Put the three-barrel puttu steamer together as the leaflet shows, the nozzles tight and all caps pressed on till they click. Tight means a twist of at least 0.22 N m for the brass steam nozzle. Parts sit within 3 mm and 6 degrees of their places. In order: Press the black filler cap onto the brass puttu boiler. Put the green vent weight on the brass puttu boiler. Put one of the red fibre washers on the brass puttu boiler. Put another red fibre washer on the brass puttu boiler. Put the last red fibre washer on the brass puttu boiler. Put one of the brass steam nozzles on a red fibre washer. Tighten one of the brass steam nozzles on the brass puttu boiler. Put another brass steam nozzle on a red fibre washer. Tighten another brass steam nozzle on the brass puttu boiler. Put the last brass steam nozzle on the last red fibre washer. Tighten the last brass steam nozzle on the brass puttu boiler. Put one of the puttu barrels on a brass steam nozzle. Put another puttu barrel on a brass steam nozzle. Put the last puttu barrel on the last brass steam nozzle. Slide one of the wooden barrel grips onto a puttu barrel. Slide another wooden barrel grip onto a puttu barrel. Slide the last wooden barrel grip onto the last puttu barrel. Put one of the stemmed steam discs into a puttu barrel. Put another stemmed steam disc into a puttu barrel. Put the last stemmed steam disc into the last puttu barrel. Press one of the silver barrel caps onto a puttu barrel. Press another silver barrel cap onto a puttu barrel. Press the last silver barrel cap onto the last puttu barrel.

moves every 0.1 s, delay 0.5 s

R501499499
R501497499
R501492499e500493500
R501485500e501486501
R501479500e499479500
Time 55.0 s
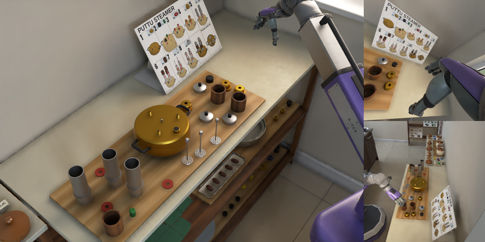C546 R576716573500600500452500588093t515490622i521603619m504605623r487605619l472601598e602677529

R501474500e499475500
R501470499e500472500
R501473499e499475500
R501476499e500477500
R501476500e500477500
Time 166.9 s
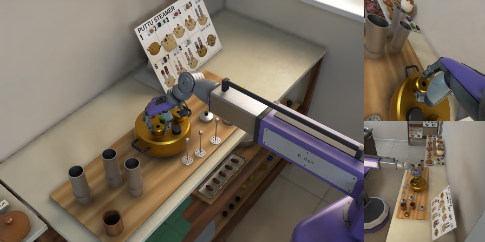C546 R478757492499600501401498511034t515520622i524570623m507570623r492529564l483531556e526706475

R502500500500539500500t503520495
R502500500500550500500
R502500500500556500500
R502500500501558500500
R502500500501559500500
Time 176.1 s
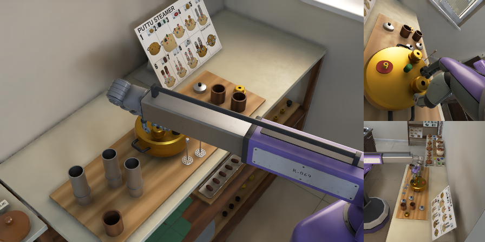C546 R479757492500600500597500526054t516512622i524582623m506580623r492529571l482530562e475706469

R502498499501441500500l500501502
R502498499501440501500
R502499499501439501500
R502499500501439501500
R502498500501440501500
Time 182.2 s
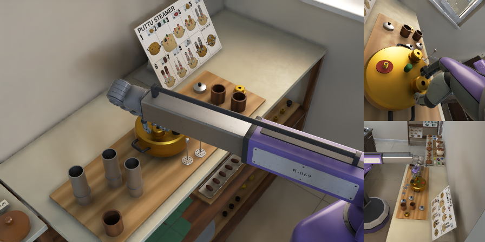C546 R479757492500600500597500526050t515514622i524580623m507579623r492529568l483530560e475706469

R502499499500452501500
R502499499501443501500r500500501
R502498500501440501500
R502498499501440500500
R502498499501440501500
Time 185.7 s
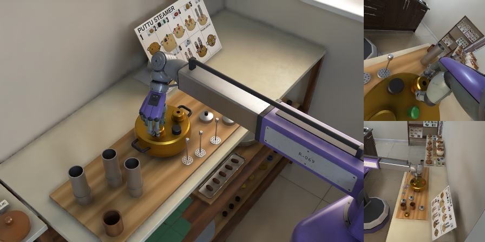C546 R479758492501600500457501410034t516523622i523571623m505571623r492530572l484531563e503706502

R502499500501560500500t501505499i500502500m500494498
R502499499501561500500t501503500r500501499l501500503
R501499499501561500500t501505499i500499500m499492498r500501500
R501498499501560500500t501510497i500496499m499489497
R501498500502560500500t502513496i499494499m499487496r500500497l500500501
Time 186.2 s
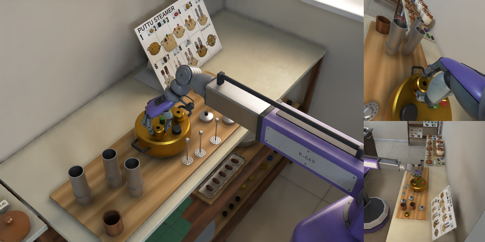C546 R479758492501600499400500490035t514522622i524572623m507573624r492528567l483531558e523706484

R502498500502561499500m500486496l500500499
R502498500501561499500t501517495i499492499m499484495
R501498500501561499500t500519494i499491499m499484495
R501498500501561499500t500520494m499484495r500500498l501500500
R502498500500561498500
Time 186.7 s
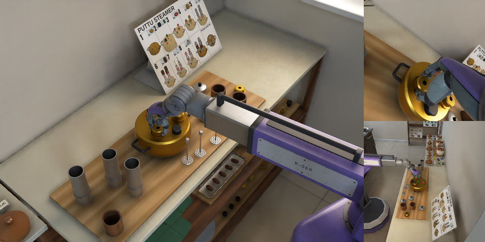C546 R479758492500600498439501580035t515523621i524574623m506574623r492529567l483531559e521706460

R502498500500562499500t500519495i499493499
R502498499500560499500t499518495i499494499m500486496
R502498499500553499500t499516495i499495499m500488496r499500498
R501498499499542499500t498514496i500497499m500490497
R502497499499527499500t499507499i500498500m499495499r500500499
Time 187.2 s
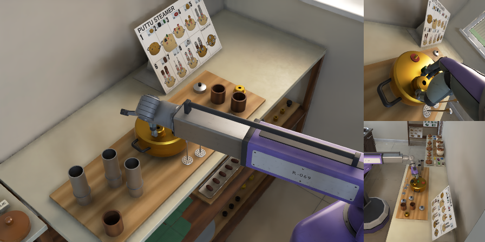C546 R478758492498600500537501593034t517523622i524573623m506572623r492529565l483531557e498706453

Rt501500500i500500501m499500500r501500500
Rt501500500i500501500
R501498500t501500500m500501500
Ri500501500m500502500r499500500
Rt500499500i500502500m500503500
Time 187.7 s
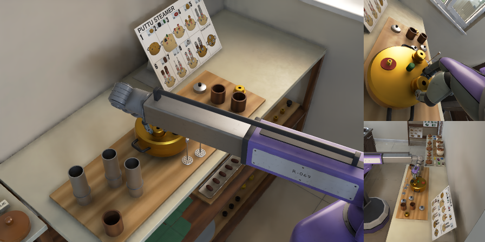C546 R478758492499600501595501531035t516522622i524573622m507572623r492529564l483531557e477706466

Rt500495499i500505500m500506499r499500501l500500501
Rt499492500i500507500m500508500r499501505l499500505
Rt499494500m500506500r499501505l500499507
Rt498498500l500501508
R501499500500491500500t499500500r500501503l500501504
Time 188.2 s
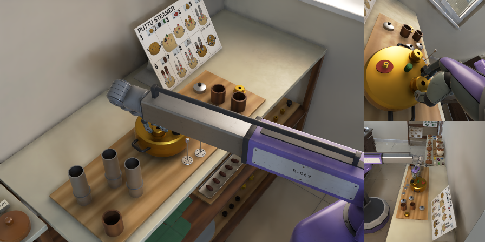C546 R479757492500600500597500526039t517520622i524574623m506574623r493529565l483531557e475706469

R501499500500479500500r500501503l500501503
R502498499500463500500r500501503l500501502
R502498499500450501500r500501503l500501502
R502498499501442501500r500501503l500501502
R502499499501440501500l500501502
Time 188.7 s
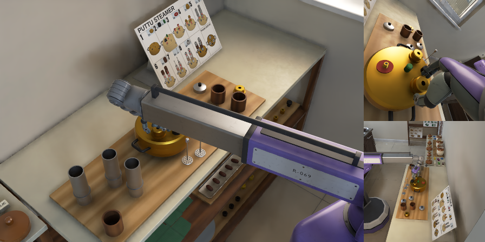C546 R479757492500600500596500527053t516513622i524581623m506582623r492530572l482531564e475706469

R502499499501439500500r500500502l500501504
R502498500501440501500
R502498500501440501500l500500502
R502498499501440502500l500500501
R502498500500440502500
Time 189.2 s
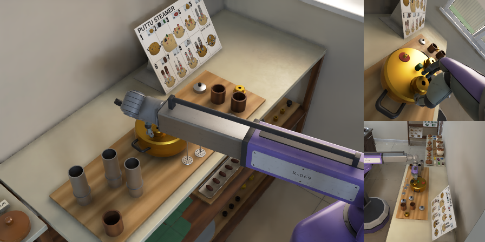C546 R478757492500600499553501585053t515514622i524581623m506582623r492531576l482532567e487706457

R502498501500439502500
R501498501500440502500
R501498501500439502500
R501497501499440502500
R501497501499439502500
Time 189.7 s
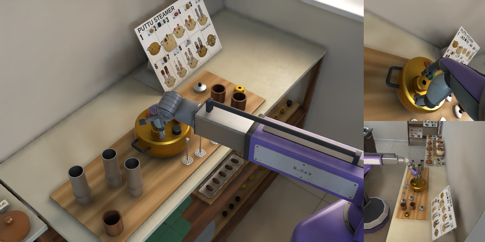C546 R479758491501600499446501584053t515513622i524581623m506582623r492531578l482532570e517706457

R501498501499439502500
R501498501499439501500
R501498501499439501500
R501498501498440500500
R501498500498440500500
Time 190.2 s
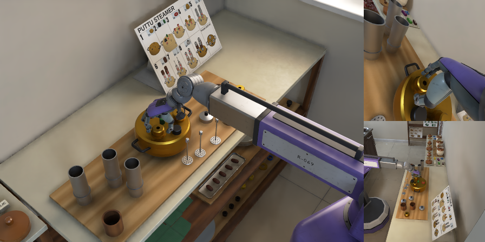C546 R479758492501600501400501499053t515514622i524581623m506582623r492531578l482532570e525706478

R501498500499440499500t500501500i500499500m500499500
R501498500499449499500t500504500i500495500m500495500
R501498500499460499500t500508500i500492500m500492500
R501500500499476499500t500510500i500490500m500490500
R501503500t500508500i500489500m500489500
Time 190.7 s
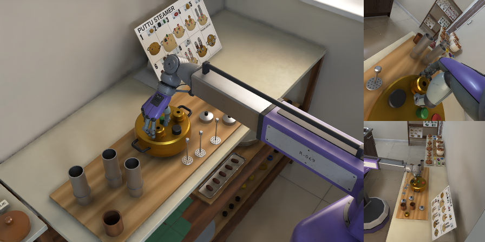C546 R479758492499600501441501419053t515513622i524581623m506582623r492531578l482532570e513706496

R501504500t500494500i500495500m500494500
R501504500500500500500t500503498i499496499m500496498r500500499l501500500
Rt502518494i498492498m500491496r500499496l501499497
R501502501t503530490i498485496m499485494l501499496
R501501501500508500500i498484496m499484494r500499496l502499496
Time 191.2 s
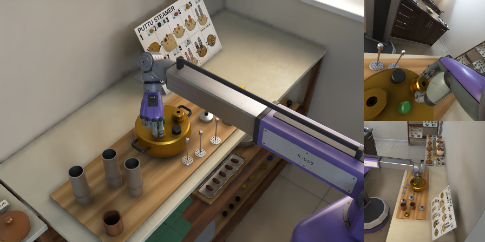C546 R479758492499600500504500400037t515520622i524572623m506573623r492531578l482532570e493706503

R501501500500519500500t503530490i498481496m500481494r500499496l502499496
R501502500501534500500m500481493r500499496l501500496
R502502501501547500500r500499496l501499496
R502502501500554500500t503531489i497483495r500499496l501499496
R502502501500555500500r500499496l501500496
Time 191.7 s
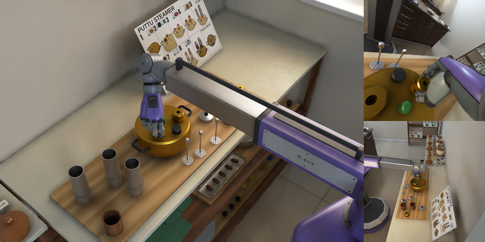C546 R479759492500600499502499400034t515521621i524569623m505570622r492530575l483531566e493708503

R502502501500556500500r500499496
R502502501500556500500r500499496
R503502501500556500500t505531489r500500496l500500499
R503502500501556500500
R503502500501555500500
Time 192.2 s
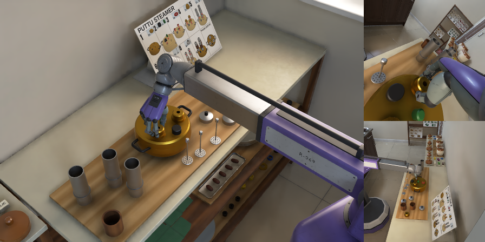C546 R478759492500600500442500419034t514520621i524568623m506570623r492529570l484530560e507708500

R504502500500555499500
R504502499500555499500m500480493r499500497l500501500
R503502499500556499500
R503502498500555499500t504529490i497481495m500481493
R503502498500555499500
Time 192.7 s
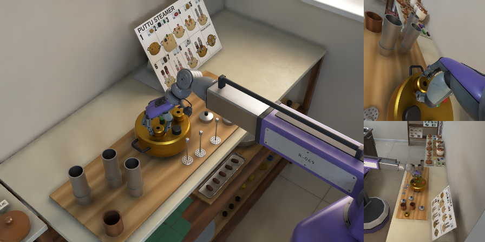C546 R478759492500600500400500500034t514521621i524569623m506571623r492528566l484531557e524707481

R502501498500549499500
R502501498500540499500
R502501498500533500500m499479492r500501498
R502501499499531500500
R502501498499532500500
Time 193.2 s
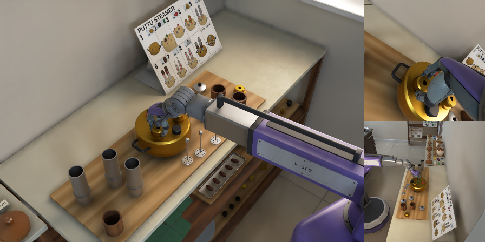C546 R478759492499600500440500580034t515522621i524570623m507571623r492528564l483531556e521707460

R502501498499532499500
R501501498499532499500
R502501498499531500500
R502501498499532500500
R503501498499531500500
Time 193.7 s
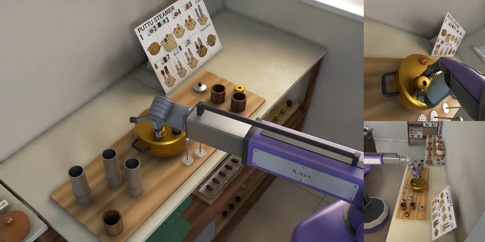C546 R479759492499600501499499600034t515521621i524570623m507571623r492529564l483531556e507708452

R503501497499523500500t510529490m497478492
Rt509525492i498485497m497481494r500500499
R502498497t505511498i499494499m499493498
R502494498498502500500t501500500i499500500m501501500r499500500l500500499
R502494498t501499500i499500500m501501500r499500500l500500499
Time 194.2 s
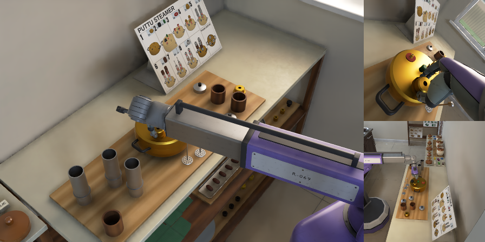C546 R478759493500600501548499587033t511521621i524568623m508572623r492529564l483531556e492708454

Rt500499500i499500500m501501500r500500499l500500501
R501497499t500499500m501501500r501500500l500500501
Rt500498500i499501500m500502500r500500501
Rt501495500i499505499m500506499r500500503l500500504
Rt503493500i499510499m499509499r499501507l500500505
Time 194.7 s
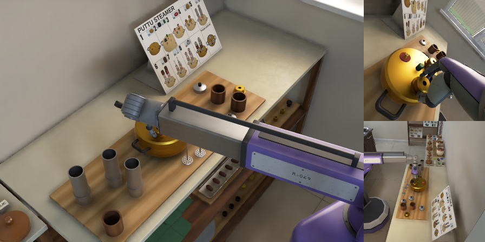C546 R479758492500600500561500579037t511520621i525571623m508573623r491529564l483531556e488707456

Ri499509500m498506500r500501505l500500506
Rt503498500i500505500l500501509
R501494500i500501500r500501503l500500505
R502488501t501500501i500499500r500501503l500501503
R509481507500499500500r499501503l500501502
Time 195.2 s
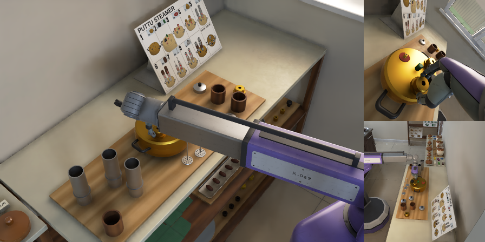C546 R479758492500600500561500579047t512516621i524577623m508579622r492529568l482531559e487706456

R518478515500498500500r499501503l500501502
R529483526500493500500r500501503l500501502
R538491535500488500500
R544498540501484501500r500500502l500500501
R545501541501481501500l501500503
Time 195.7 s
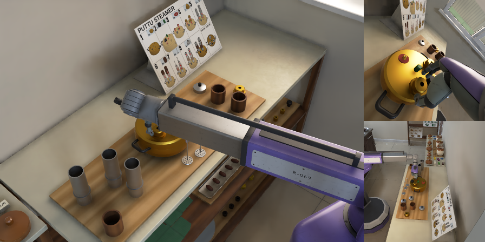C546 R479755492500600500561500579054t515513622i524582623m506582623r492531573l482532566e487704456

R546503542501479500500
R545504542501479500500l500500501
R545505542501479500500l500500501
R545506542501479500500
R545507542501480500500
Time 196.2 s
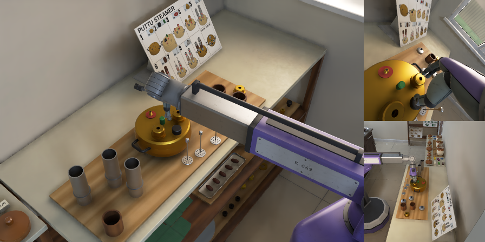C546 R495750508499600499546501589054t515513622i524582623m506582623r491531577l482533568e503699466

R545508542501479501500
R545508541500479501500
R545509542501479501500
R545511542501479500500
R544512541501480500500
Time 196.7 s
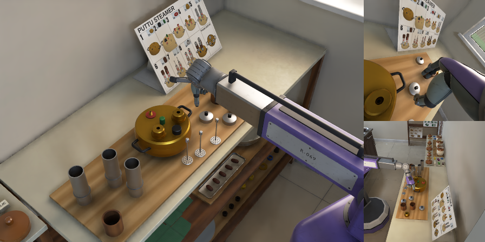C546 R516752529500600499512501599054t515513622i524582623m506582623r491531579l482532570e531701481

R542513539500481501500
R540514537501482501500
R536516533501486501500
R531518528501490500500
R525519522500494500500
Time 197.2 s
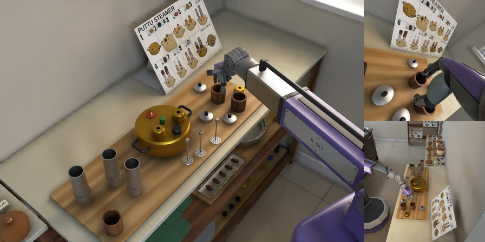C546 R537758549500600499476501597054t515513622i524582623m506582623r491531579l482532570e557706499

R519520517
R512518510500499500500
R506514505
R503510501
R501506500
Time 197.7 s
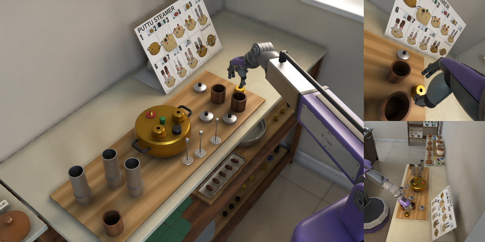C546 R555767567500600500453500588054t515513622i524582623m506582623r491531579l482532570e579714521

R501502499
R500500499
hold
hold
hold
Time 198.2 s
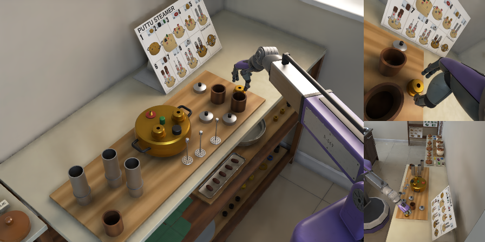C546 R558774571500600499452500588054t515513622i524582623m506582623r491531579l482532570e582720524

R500504499
R500510499
R500514499
R500513499t500502500i500498500m500498500
R500509499t500505500i500495500m500495500
Rt500508500i500491500m500492500
R501500500t500510500i500490500m500490500
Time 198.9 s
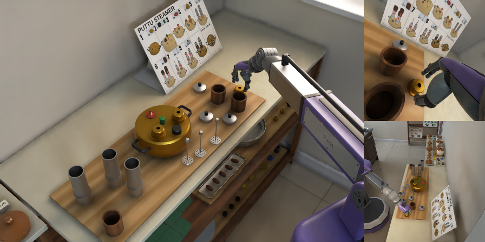C546 R558775570500600500452500588054t515513622i524582623m506582623r491531579l482532570e582721524

Ri500495500
Rt500497500i500497500m500498500
R501499499t501502498i499496499m500497498r500500498l501500499
Rt501511496i499492498m500493497r500499496l501499496
Rt502519494i499491498m499491497
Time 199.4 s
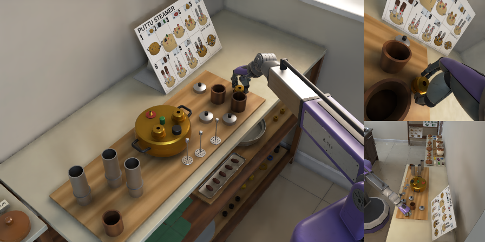C546 R558780570500600500452500588044t515517622i524577623m506577623r491531579l482532570e582726524

Rr500499496l502499496
Rt501519495i499489499m500489498r500499496l502500496
Rr500499496l501500496
Rm500488497r500499496l501499496
R501498499r500499496l500499496
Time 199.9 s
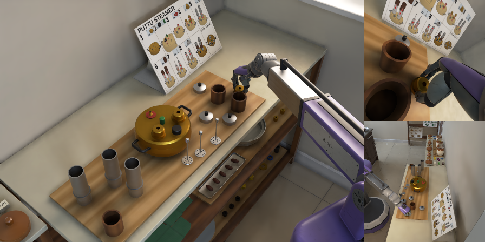C546 R558780570500600500452500588036t515520622i524570623m506571622r491531577l482532569e582726524

R501494499t501519495r500499496l500500496
R500487499r500499496
R498476498r500500496l500501498
R495465496r500500496
R487458491501499500500
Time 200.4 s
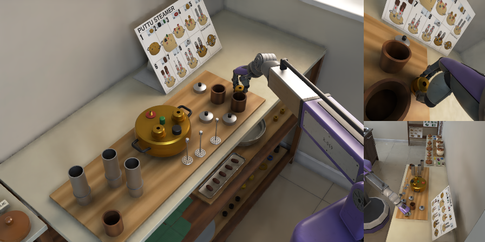C546 R558780570500600500452500588034t515521621i524569623m506571623r492530572l483531562e582726524

R476457484501497500500r500500497
R466465478500493500500
R460478475500487500500
R459487474500482500500
R462492476500479500500
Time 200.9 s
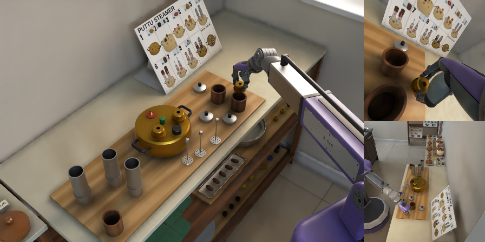C546 R557772570500600500452500588034t515521621i524569623m506571623r492529566l483531557e581719523

R464493477499479501500
R464493478499479501500
R464493477500479501500
R464493477500479500500
R464494477500479501500
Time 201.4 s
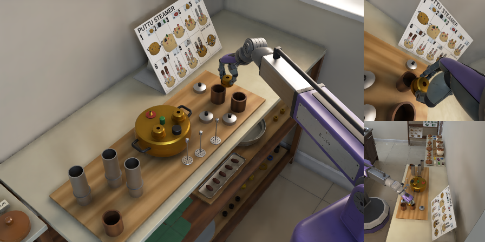C546 R540758560500600501438500579034t515521621i524569623m506571623r492529565l483531557e570707516

R464494478499479501500
R464494478499479501500
R464493478500479500500
R464493478500479500500
R465493478500479501500
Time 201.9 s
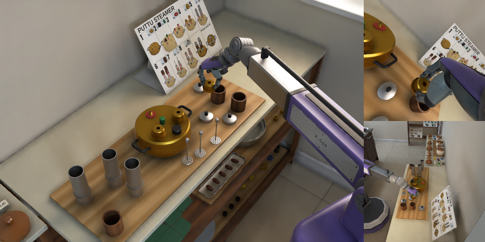C546 R521755547501600501413500550034t515521621i524569623m506571623r492529565l483531557e557704514

R465493478499479501500
R465493478499479501500
R465493478500480500500
R467494479500481500500
R468494480500483501500
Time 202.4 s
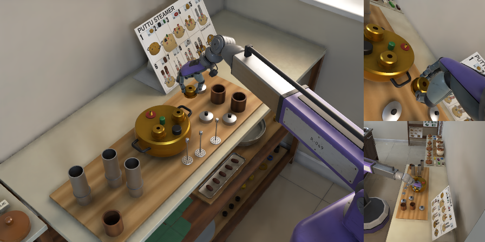C546 R502753536501600501401500516034t515521621i524569623m506571623r492529565l483531557e542702514

R467494479499484501500
R469495480499488500500
R473498482500493500500
R479501486
R487504491500499501500
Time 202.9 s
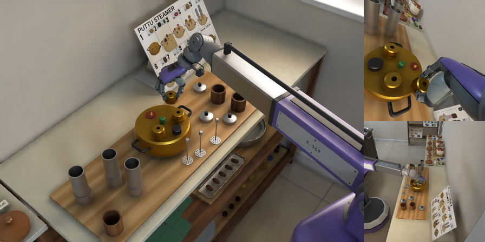C546 R487750527500600501401501485034t515521621i524569623m506571623r492529565l483531557e529700514

R493506495
R498505497
R500502499
hold
hold
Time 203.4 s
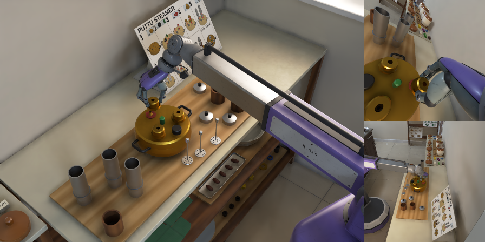C546 R471750517500600501405500468034t515521621i524569623m506571623r492529565l483531557e513700510

hold
hold
hold
R502500499499500501500
R502501499
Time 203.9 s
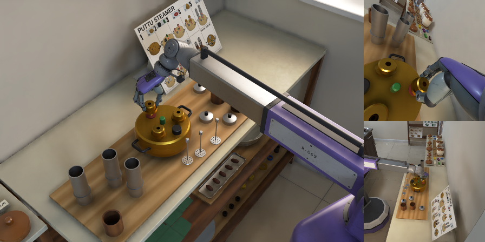C546 R470752516500600500405500467034t515521621i524569623m506571623r492529565l483531557e512702510

R502503499499500501500
R502504499t500518496i498489498r500500498
R502505499
R501505499
R501505499t502520495
R501505500
R502503500
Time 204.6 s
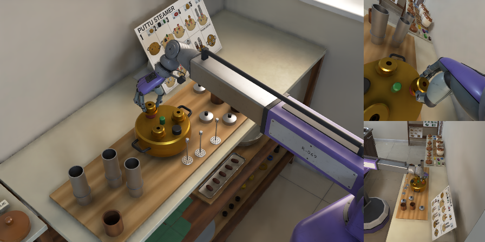C546 R470754516499600499406498467034t515521621i524569623m506571623r492529565l483531557e513703510

hold
hold
R502500500500511500500
R501500500500524500500
R501500500500539500500
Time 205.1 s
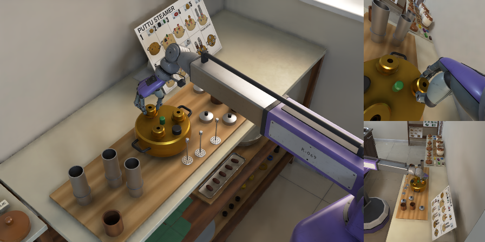C546 R470757516499600499406498467034t514520622i524568623m506570623r492529564l483531557e513706510

R501500501500550500500
R501500501501555501500
R502500501501557500500
R502500501501558500500
R502500502501558500500
R502500502502558500500
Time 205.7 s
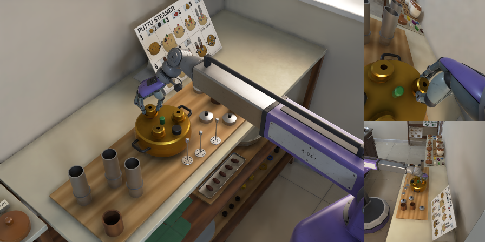C546 R470757516499600499400499495034t514520622i524568623m506570623r492529564l483531557e515706503

R503500502502558500500
R503500502501558499500
R503500502501557499500
R503500501501557499500
R504500501501557499500t501518495
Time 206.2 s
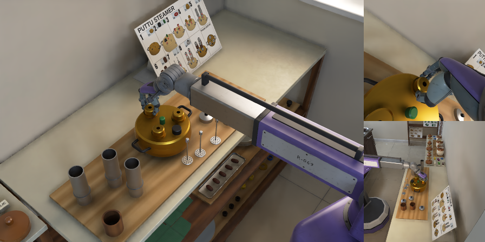C546 R469757517498600499438499579034t514521622i524569623m506571623r492529564l483531557e510706481

R504500501500548499500t501519495
R503500500500535498500t501515497i499492498m500493497
R503499500500520499500t500506499i500498499m500498499r500500499
R502498500t500501500i500501500m500501500r500499500
Rt500501500i500502500m500501500r499500500
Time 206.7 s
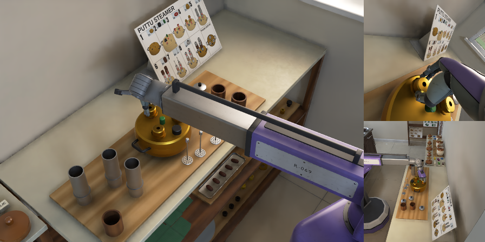C546 R470757517499600502539499592034t515520622i524568623m506570623r492529564l483531557e483706476

Rt501501500m500502501r500500499
Rt501501499i500502500m500502500r500501500
Rt500499499i500504500m500504500
Rt500495500i500508500m500507500r500500503l500499504
Rt500492500i500511500m500509500r500501505l500500504
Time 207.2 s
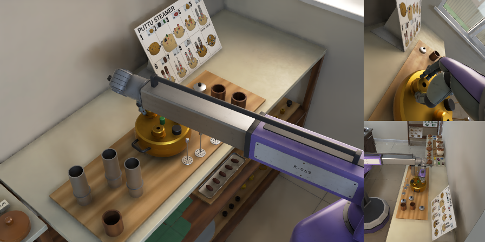C546 R470757518500600502573498568036t515518622i524568623m506570623r492528564l483531557e474706481

Rt500494500r500501505l500500509
R501498498t500499500r500501504l500500505
R501499496498500500500t500503500r499501503l500500506
R501499496498496501500t500504500r499501503l500500505
R501499498498486501500r499501503
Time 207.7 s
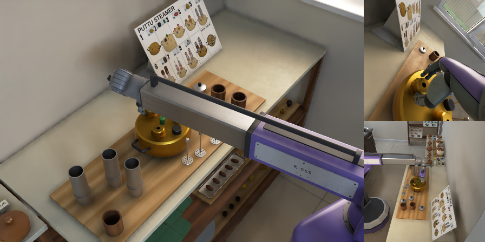C546 R471757518501600502573498568051t515512622i524577623m506578623r492529568l483531559e474706481

R501498499499473500500r500501503l500501502
R501498499500459500500r500501503l500501502
R502499499500449501500
R502499499500444501500r500500501l500501502
R502499500501443501500
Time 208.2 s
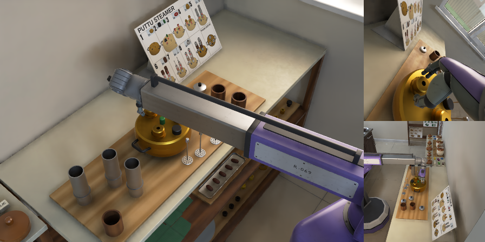C546 R470757517500600500568500573053t515513622i524582623m506581623r491531575l482531568e476706480

R502498500501443501500
R502498500500443501500
R502498500500443501500
R502498500500444502500
R502498500499444502500
